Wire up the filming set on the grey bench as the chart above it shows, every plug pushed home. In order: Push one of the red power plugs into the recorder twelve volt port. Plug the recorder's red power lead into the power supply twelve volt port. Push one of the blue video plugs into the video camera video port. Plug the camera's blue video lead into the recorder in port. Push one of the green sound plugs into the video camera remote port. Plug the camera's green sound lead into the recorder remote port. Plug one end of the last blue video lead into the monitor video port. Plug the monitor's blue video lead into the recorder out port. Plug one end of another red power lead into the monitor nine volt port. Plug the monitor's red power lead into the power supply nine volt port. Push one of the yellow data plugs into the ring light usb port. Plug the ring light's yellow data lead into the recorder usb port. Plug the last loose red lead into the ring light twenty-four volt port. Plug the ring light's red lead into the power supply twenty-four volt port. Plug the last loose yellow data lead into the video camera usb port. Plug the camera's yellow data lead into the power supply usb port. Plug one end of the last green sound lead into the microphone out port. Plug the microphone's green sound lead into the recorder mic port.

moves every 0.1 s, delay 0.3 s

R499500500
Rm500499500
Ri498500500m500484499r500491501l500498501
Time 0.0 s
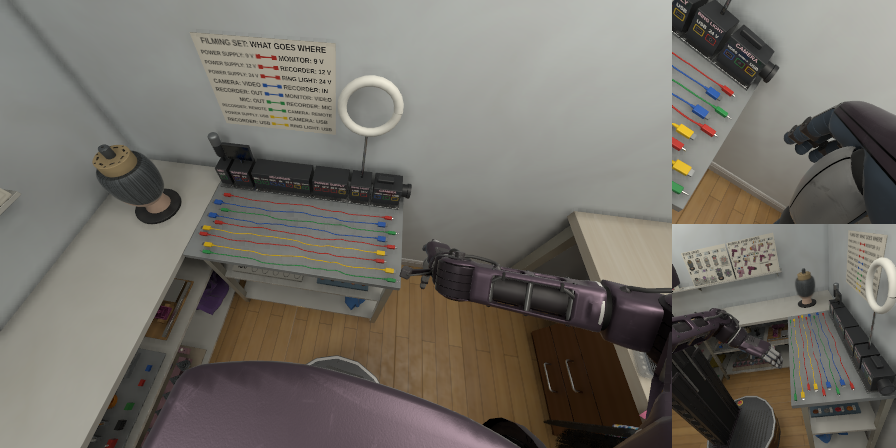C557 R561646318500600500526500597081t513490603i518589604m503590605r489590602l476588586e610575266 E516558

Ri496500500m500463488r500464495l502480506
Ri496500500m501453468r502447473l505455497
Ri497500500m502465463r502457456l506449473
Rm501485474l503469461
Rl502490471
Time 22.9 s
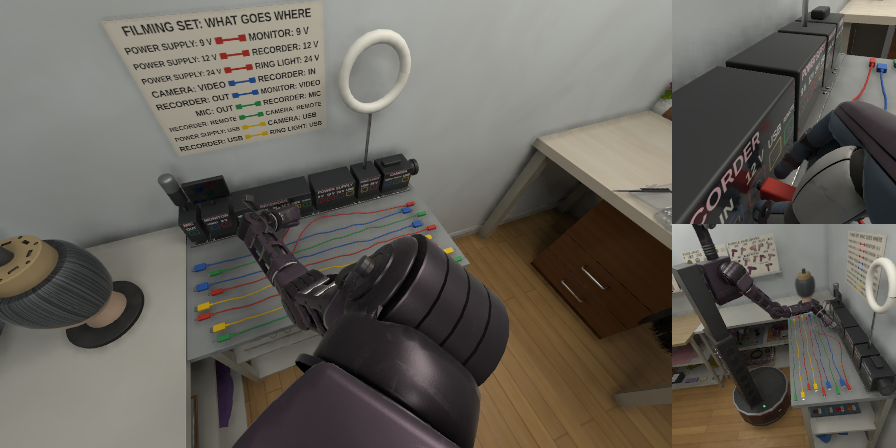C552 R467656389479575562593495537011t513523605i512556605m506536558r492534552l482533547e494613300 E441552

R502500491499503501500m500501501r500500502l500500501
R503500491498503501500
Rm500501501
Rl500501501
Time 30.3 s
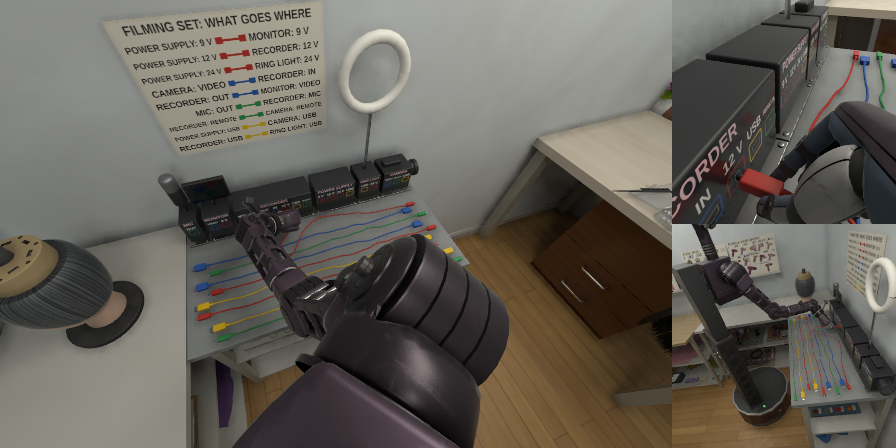C552 R468657385481577561594497533003t512527605i513549606m505536563r491534555l482533550e494614297 E441552

Rr500500498l501500498
R500498501t502511497m500500497r500500498
Rr500500498l500500498
hold
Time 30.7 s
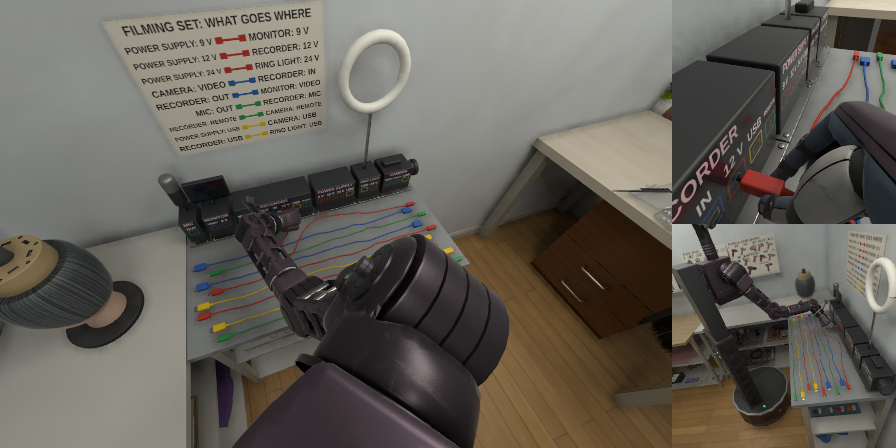C552 R468657385481577561594497533002t512528604i513548605m505537559r491534553l482533548e494614297 E441552

Rt503512496m500500497r500500498l500500498
hold
Rt504519493i504481492r500501498l500501499
R499500502t505527488i506473486m500501499
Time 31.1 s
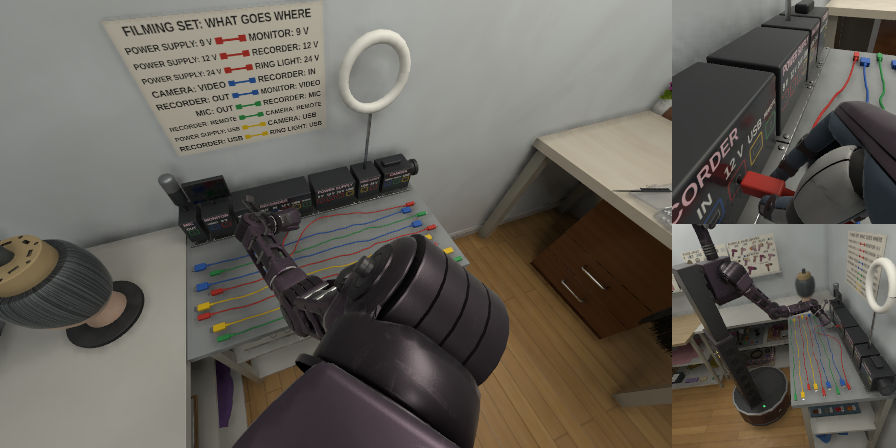C552 R468656385481577561594497533002t512528604i513548605m506537557r492534551l482533545e494614297 E441552

R498500504t505528487i506472485m500501499l500501499
R497499505m500501499r500501499l500501499
hold
Rr500501499
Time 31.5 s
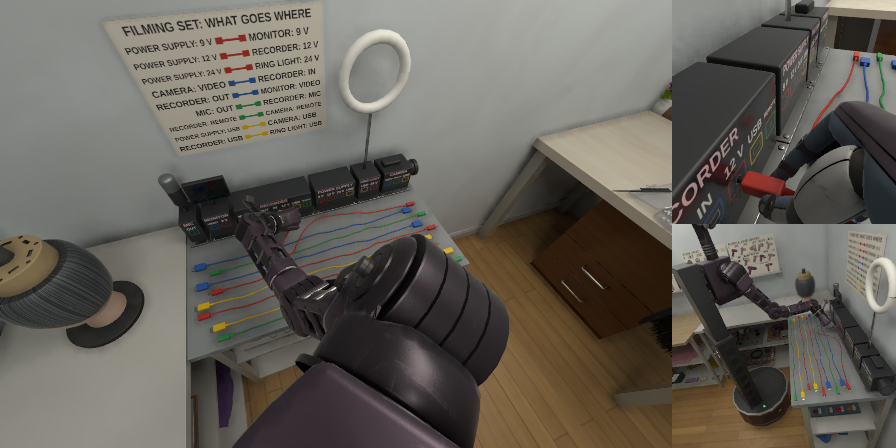C552 R468657386481577561594497533002t512528604i513548605m506537554r492534549l482534544e494614298 E441552

hold
hold
R497499505
hold
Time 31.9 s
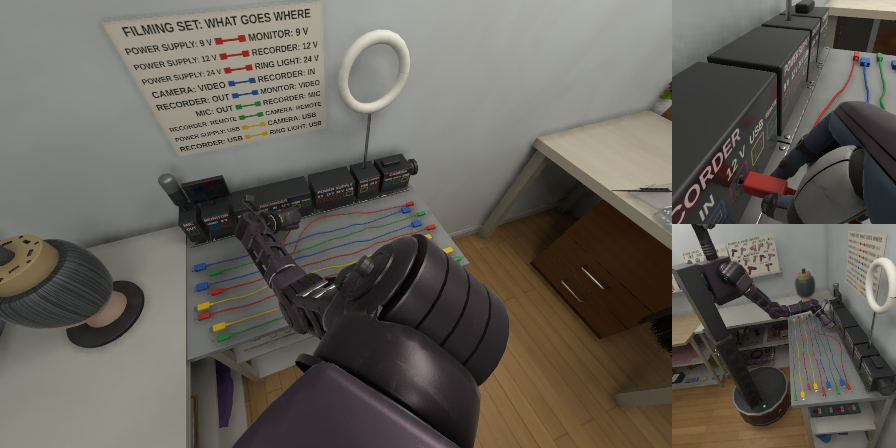C552 R467657386481577561595497532001t510529604i513548605m506538553r492535548l482535543e493614299 E441552

R496499506
R495499506t509526488r500501499
R495499507
R495498507
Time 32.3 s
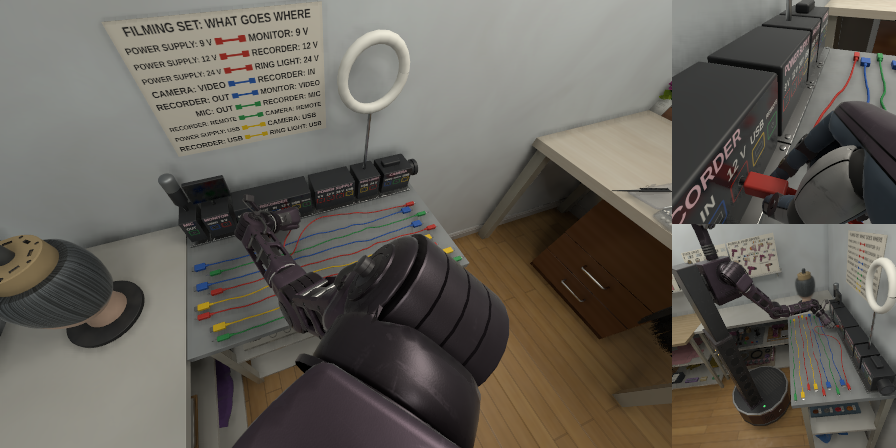C552 R467657387482577561595497532001t510530603i513549606m506538553r492536547l482535543e493614299 E441552

R495498507
R495500506
R496500505
R496499506
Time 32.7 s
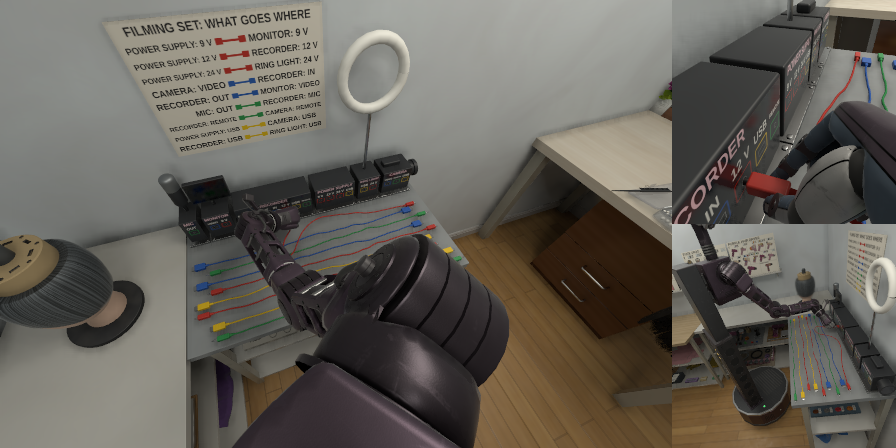C552 R467656388481577561595497532001t511529604i513548606m506538553r492536547l482535543e492613300 E441552

hold
hold
hold
R499500502
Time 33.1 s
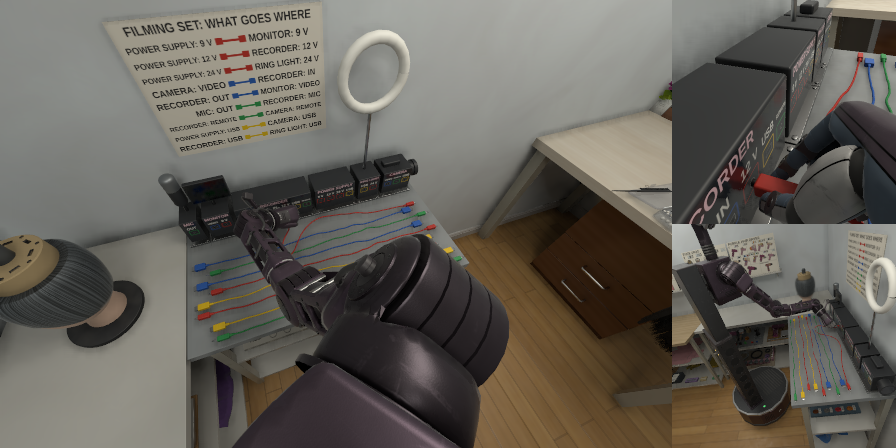C552 R466656389482577561595497532001t512529604i513548605m506538553r492536547l482535543e492612302 E441552

R501500500t505521492i504478490
R501501500t501507498i501492498
R500500500t500499500i500501500
Rt500497500i500503500
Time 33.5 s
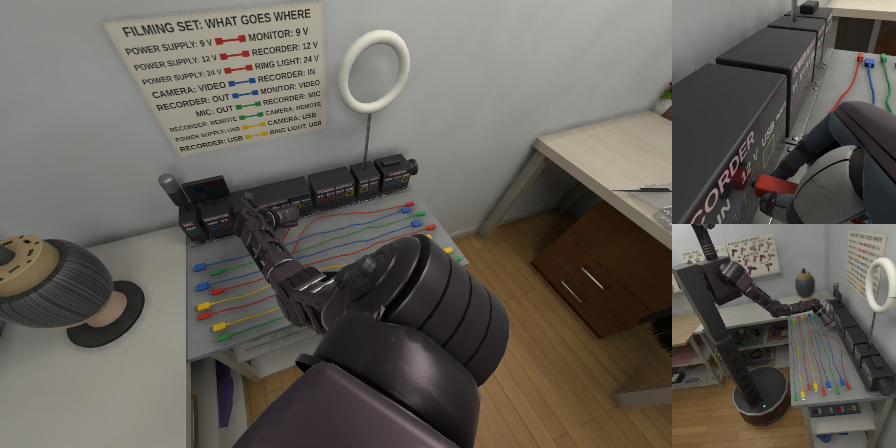C552 R466656389481577561595497532001t512529604i513548605m506538553r492536547l482535543e492612301 E441552

Rt500496500i499505500
Rt501495500i499506499m500498503r500498504l500500502
Rt501496500m500499503r500499503l500499503
Rt501499500i500502499m500499506r500498506l500498505
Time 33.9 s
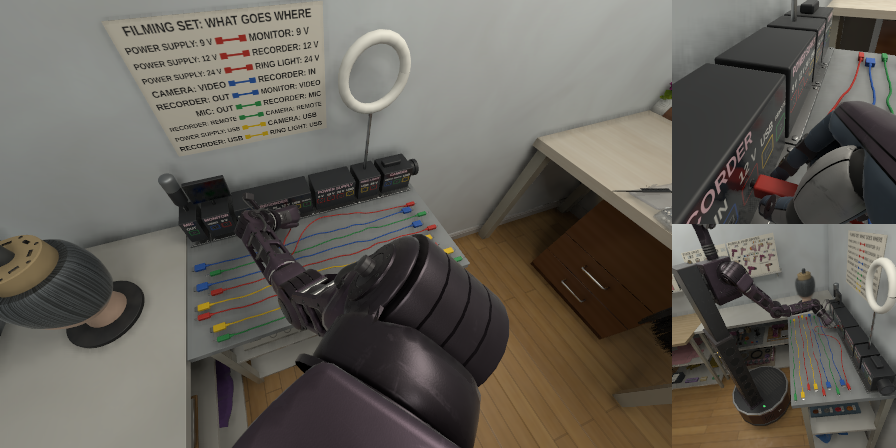C552 R467656388481577561594497533005t512527604i513551606m506538553r492536547l482535543e493613300 E441552

Rr500500503l500499503
Rm500500502r500500503l500500502
R500500498m500500502r500500502l501500501
R502500494l501500501
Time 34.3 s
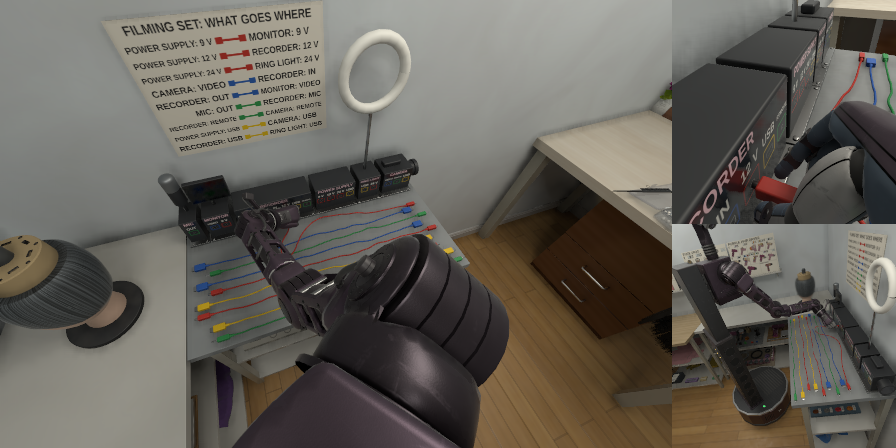C552 R467656388481577561594497533011t512522604i512556605m506537556r492535550l482534545e493613300 E441552

R503500490r500500502l500500501
R503500491m499500502r500500501l500500501
Rl500500501
Rr500499501
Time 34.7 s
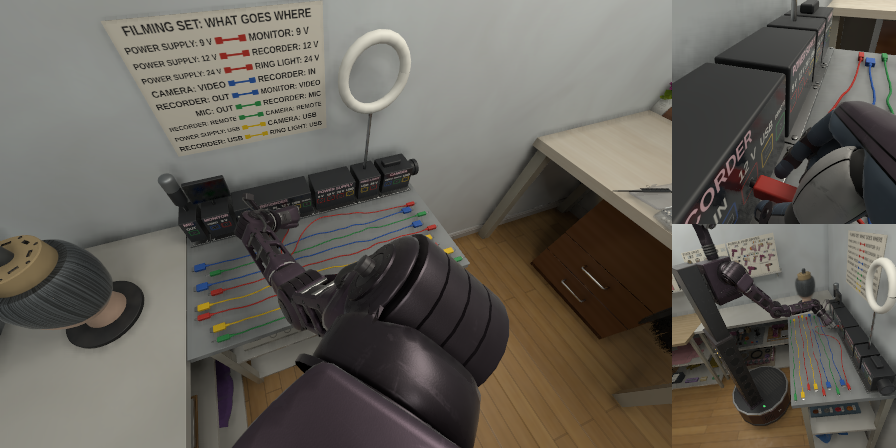C552 R467657387481577561594497533010t513523604i513556605m506536560r492534554l482533548e493613299 E441552

hold
hold
hold
hold
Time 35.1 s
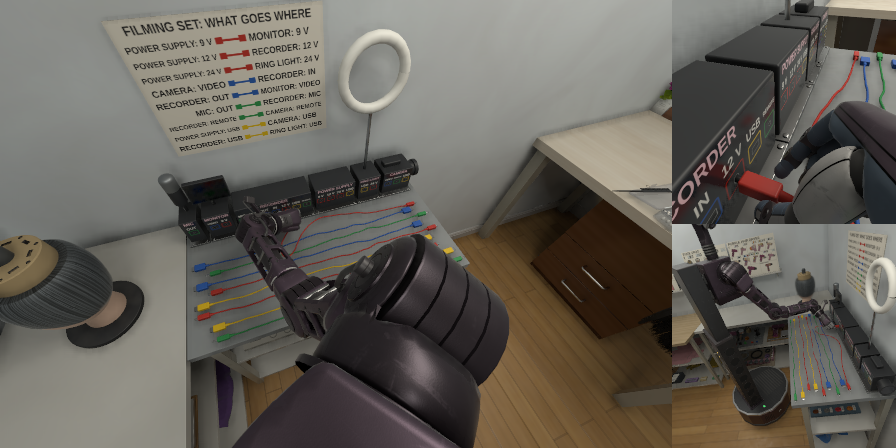C552 R468657385481577561594497533010t513523604i513556605m505536562r492534555l482533549e494615297 E441552

R499499499t500504500i500497500
R498500498
hold
Rt500504500i500497500
hold
Rt500504500i500497500
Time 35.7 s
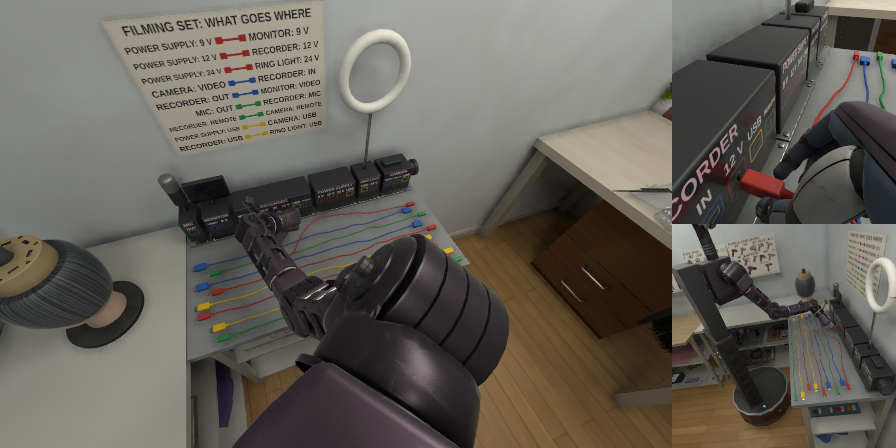C552 R468657385481577561594497533007t513526604i513554605m505536562r492533556l482533550e494614297 E441552

R500499500t500499500i500497500
R500498500t500501500i500501500
R501497501t501505499i501496499r500500499
Rt501510497i501492497m500500498r500500498l500500498
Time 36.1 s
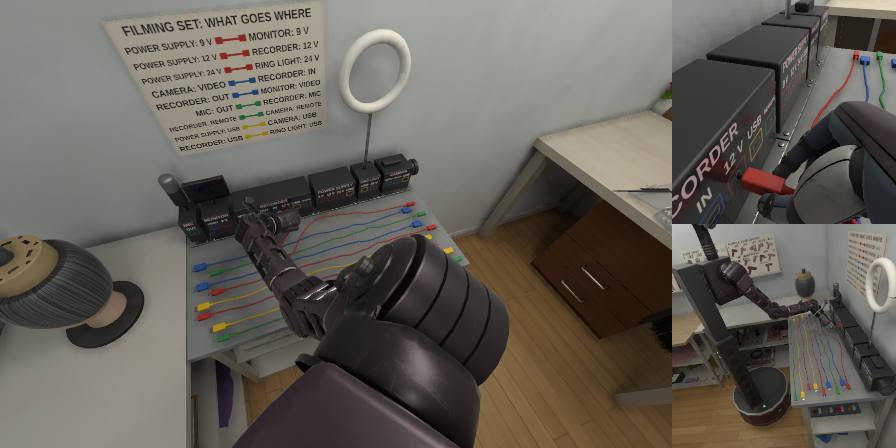C552 R468657385481577561594497533003t513528604i513552605m505536562r492533556l482533550e494614297 E441552

Rt501512496i501489496r500500497
R500499500m500500497l501500498
Ri502490497m500500497r500500498l501501498
Rr500500498
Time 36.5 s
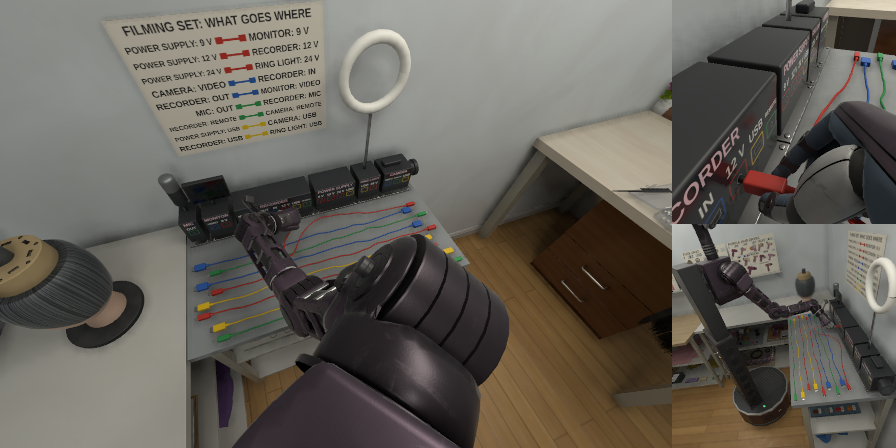C552 R468656385481577561594497533001t512529604i513551605m505536561r492533554l482533548e494614297 E441552

Rm500500497r500500498l500500498
Rt502510497r500500498l500500498
hold
Rt503513495i502487495m500500498r500500498l500500498
R499500501t504522490i504478490r500501498l500501499
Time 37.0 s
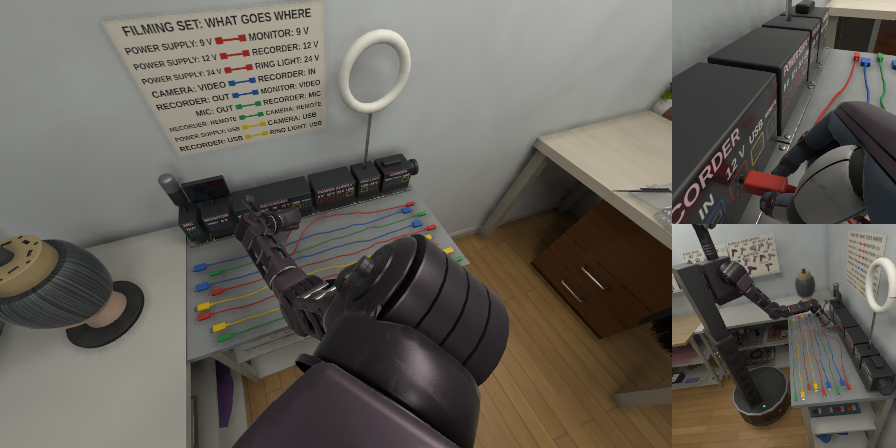C552 R468656386481577561594497533001t512530604i514551605m505536557r492533551l482534546e494614297 E441552

R498501502t504526487i504474487m500501498l500501499
R497501503i505474487
R497500503m500501498r499501499
R497499503i505473486l500500499
Rt506525488
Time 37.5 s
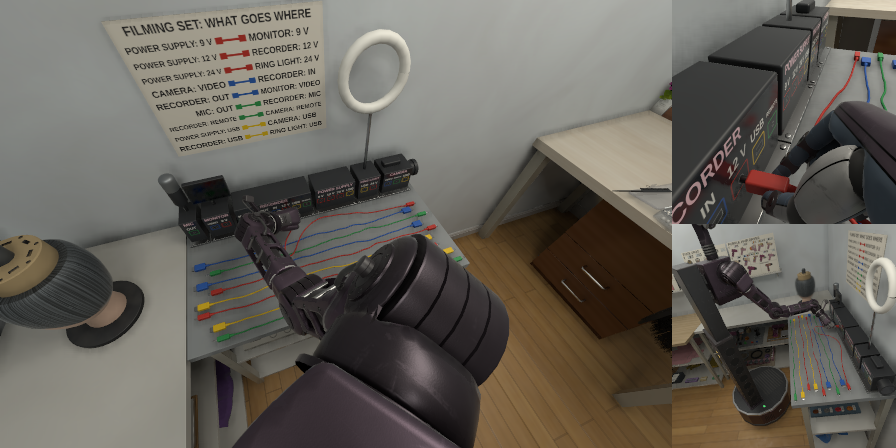C552 R467657386481577561595497533000t511531603i513551605m505537554r492534548l482535544e494614298 E441552

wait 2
R497499504r500501499
hold
R496499505
R496499506
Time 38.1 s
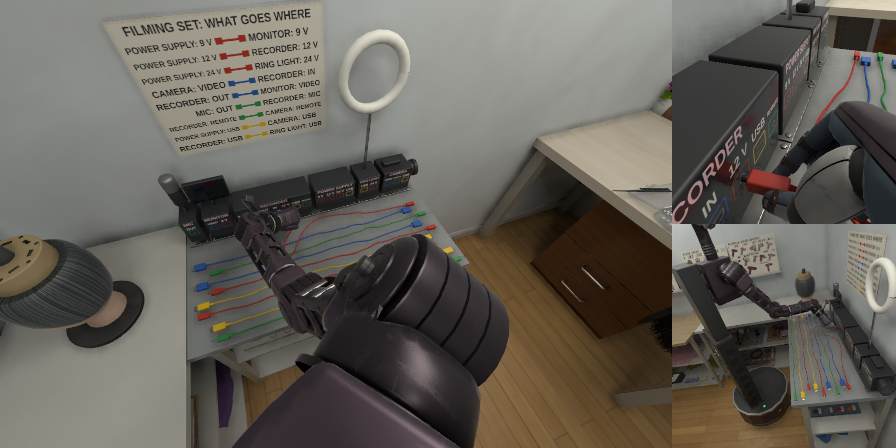C552 R467657386482577561595497532000t511532603i513551605m505538553r491535548l482535543e493614299 E441552

R495499506
R495499506
R495499506
R495499507t509524489i505474487
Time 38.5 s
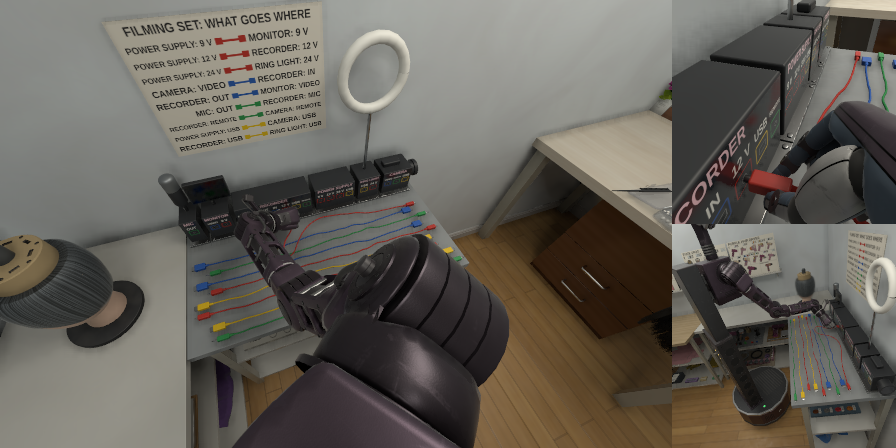C552 R467657387482577561595497532000t510532603i513551605m505538553r491536547l482535542e492613300 E441552

R495499508
R495499507
R496499504
Ri505473486
